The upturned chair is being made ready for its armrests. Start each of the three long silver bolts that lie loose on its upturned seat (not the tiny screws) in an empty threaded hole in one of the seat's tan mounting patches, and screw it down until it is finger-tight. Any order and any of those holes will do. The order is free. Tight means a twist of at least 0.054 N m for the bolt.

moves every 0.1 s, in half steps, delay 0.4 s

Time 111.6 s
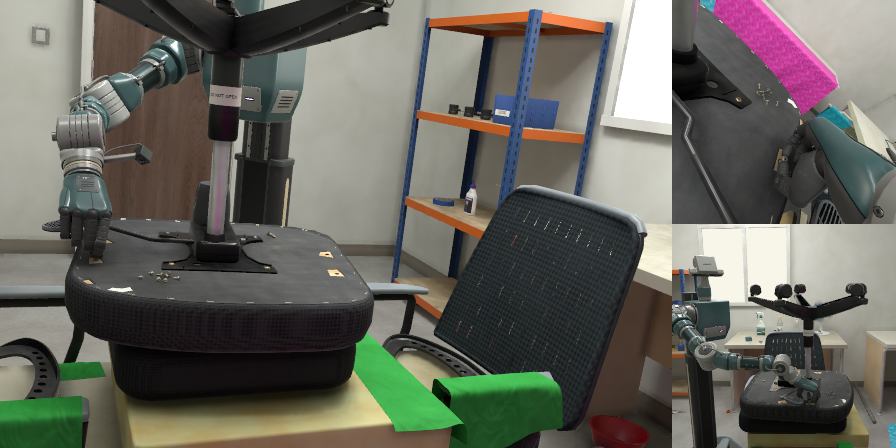C512 R412582518504600492543491410001t517534606i519557608m507544568r490541561l478540555e377531623

Rt497503500i502495500r500500502
Rt502505499i499495499l500500501
Rt505506499i496494498m500500501
Rt505505499
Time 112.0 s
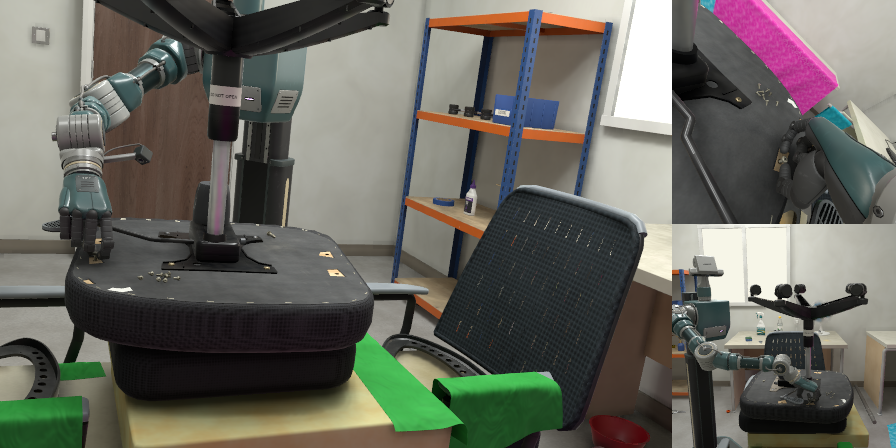C512 R412582518504600492543491410002t509534606i527558608m507544572r490541564l479539558e377531623

Rr500500501
Rt504502499i498498499l500500501
Rt504502499i497498499m500501501
Rt505502498
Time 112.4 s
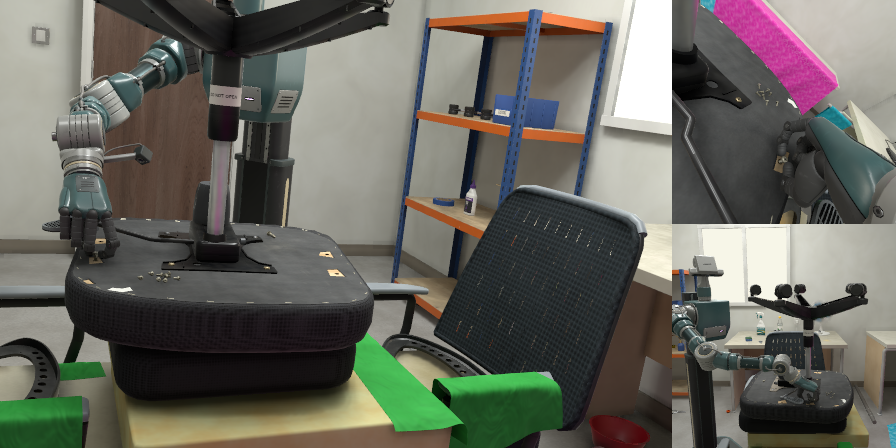C512 R412582518504600492543491410000t510538606i525553607m507544573r490541565l479539559e377531623

Rt505502498i497498498
Rt505503498i497497498
Rt505503498
Rt505504498i499497498
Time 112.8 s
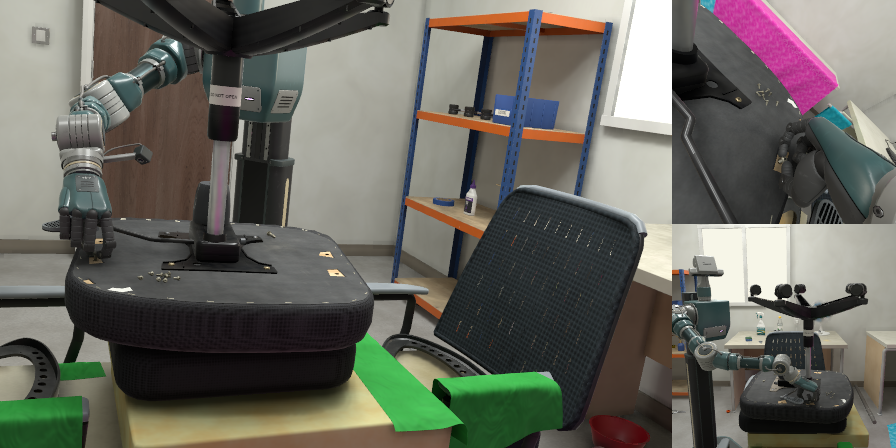C512 R412582518504600492543491410000t512537606i523554608m507544574r490541566l478539560e377531623

Rt503499500i500501500
Rt502498500i499504500
Rt501497500i499505500
Rt499498500i501504500
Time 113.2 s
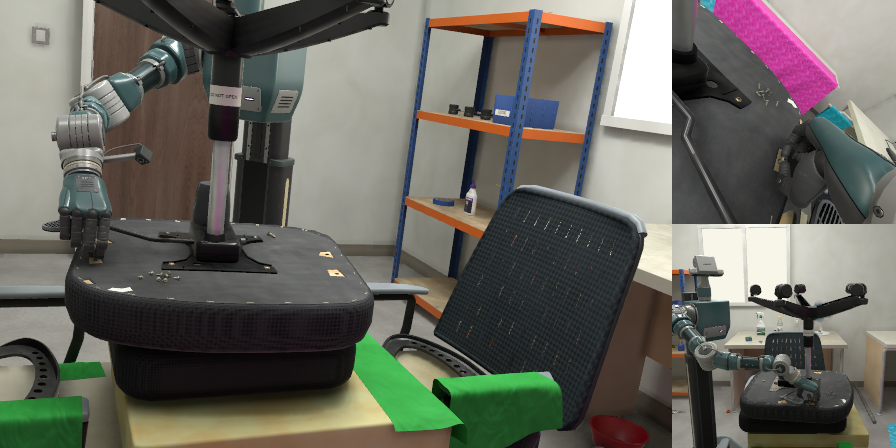C512 R412582518504600492543491410000t516535606i519555608m507545574r490541566l478539560e377531623

Rt495500500i505501500
Rt491501500i508498500
Rt491502500i508496500
Rt494503500i504496500
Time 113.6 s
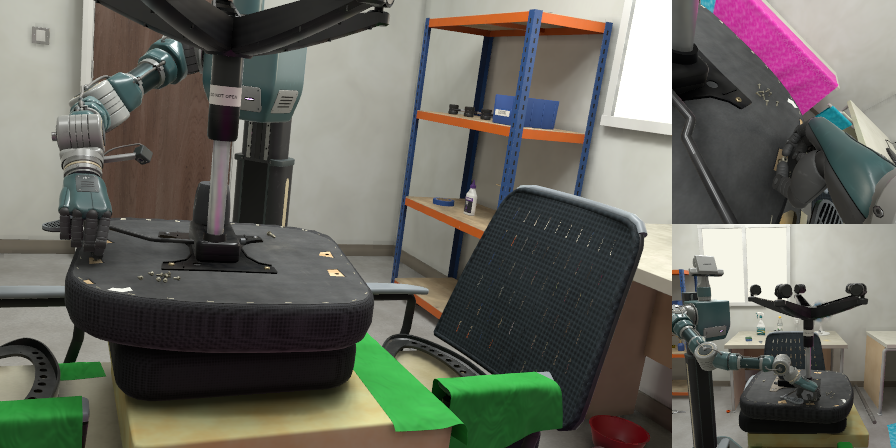C512 R412582518504600492543491410004t518533606i518560608m507545574r490541566l478539560e377531623

Rt500504500i500495499
Rt504506499i497494498
Rt505506499i496494498
Rt504504499
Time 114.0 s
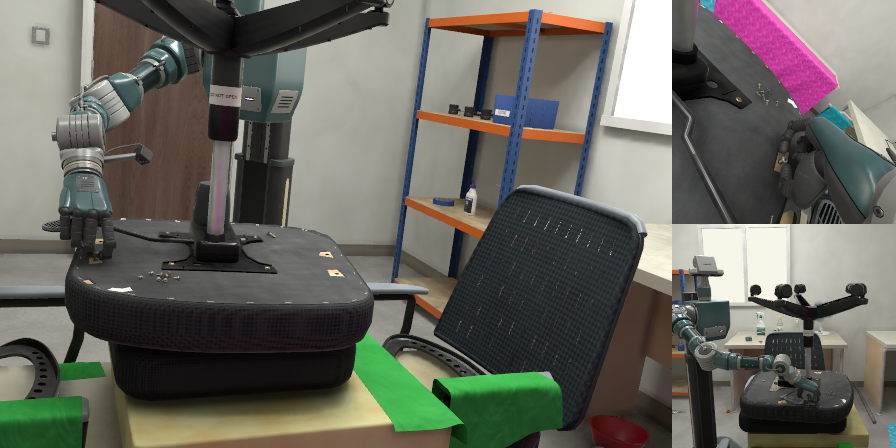C512 R412582518504600492543491410002t508534606i527557608m507545574r490541566l478539560e377531623

hold
Rt504502498i497498498
Rt505502498
Rt506502498i497498498
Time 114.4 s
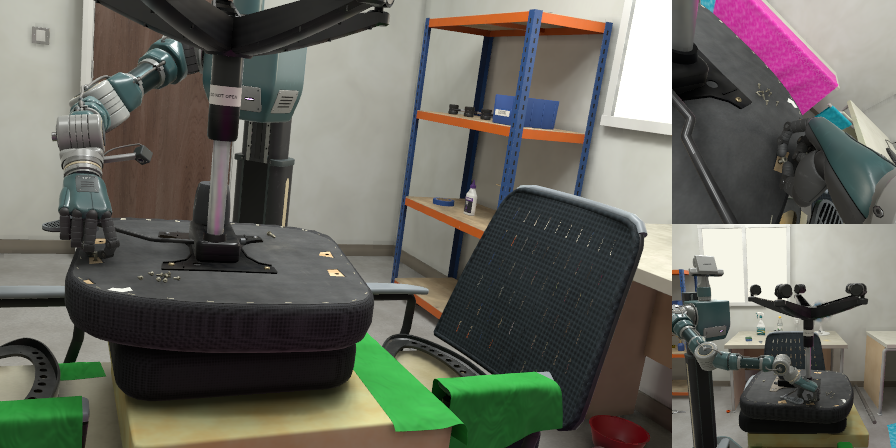C512 R412582518504600492543491410000t510538606i525553608m507545574r490541566l478539560e377531623

Ri497498498
Rt505503498
Rt505504498
Rt504504498
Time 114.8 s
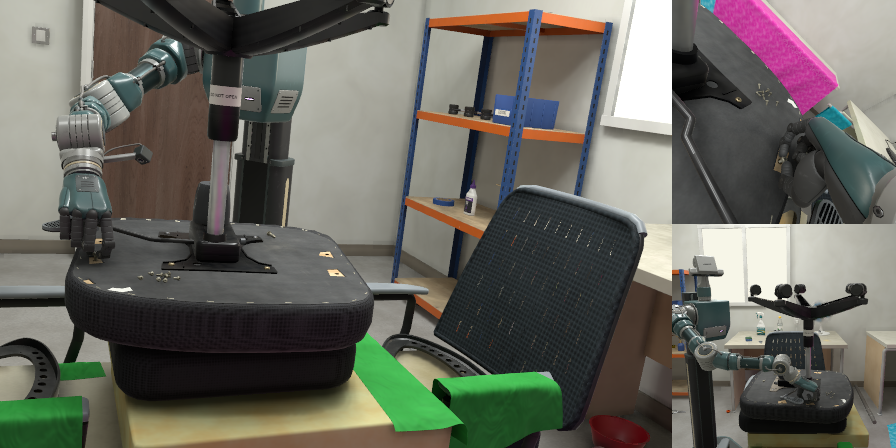C512 R412582518504600492543491410000t513537606i522554608m507545574r490541566l478539560e377531623

Rt502499500i499502500
Rt502497500i499505500
Rt500497500
Rt497499500i503503500
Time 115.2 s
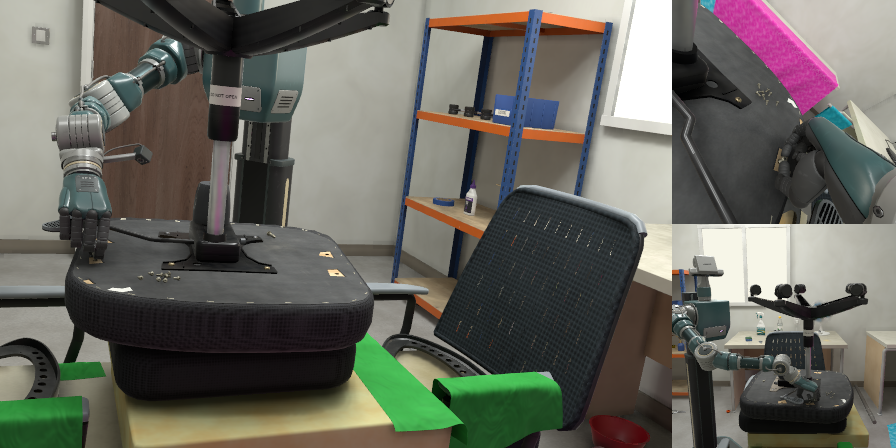C512 R412582518504600492543491410000t517535606i519556608m507545574r490541566l478539560e377531623

Rt493500500i507499500
Rt491502500i509497500
Rt493503500i506496500
Rt497504499i502495499
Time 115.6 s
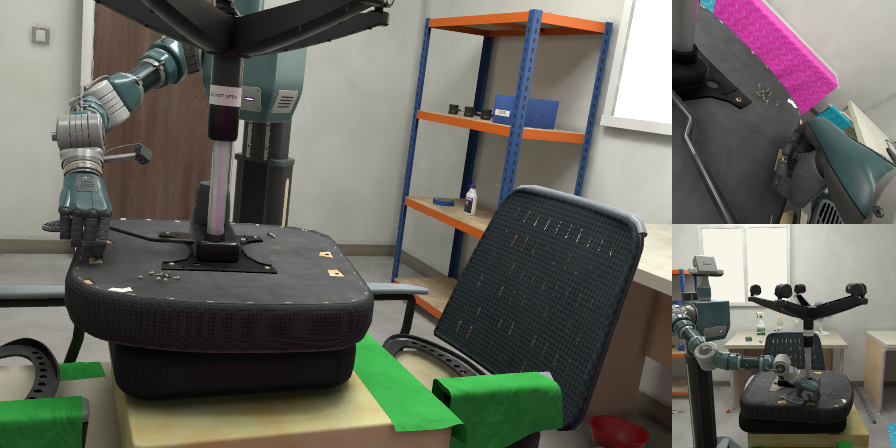C512 R412582518504600492543491410005t518533606i518560608m507545574r490541566l478539560e377531623

Rt501505499i497494499
Rt504506499i495493499
Rt504504500
Rt504503500i498497499
